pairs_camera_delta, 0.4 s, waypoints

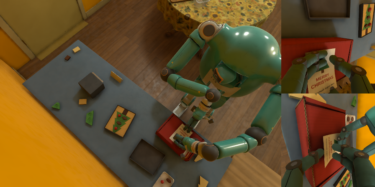R 265 195 996, -41 79 45, -48 23 -85, 17, tips 0 -18 146, 12 17 146, -12 17 147. L 198 256 984, -44 0 90, -59 -76 -29, 4, tips 0 11 145, 12 -10 147, -12 -10 147. Base. Camera 1093, 3 -39 -92

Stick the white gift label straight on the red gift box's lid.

R: position x=+21 y=-25 z=+21 rotation rx=-4.9 ry=-2.8 rz=-3.5 grip=-7 thumb thumb_x=+0 thumb_y=+3 thumb_z=+0 index index_x=+0 index_y=-1 index_z=+0 middle middle_x=+0 middle_y=-2 middle_z=+1 | L: position x=+1 y=+3 z=+5 rotation rx=+0.2 ry=+0.6 rz=-0.4 grip=+17 thumb thumb_x=+0 thumb_y=+1 thumb_z=+1 index index_x=+0 index_y=-18 index_z=+5 middle middle_x=+0 middle_y=-15 middle_z=+5 | base forward=+0 left=+0 turn_left=+0.0
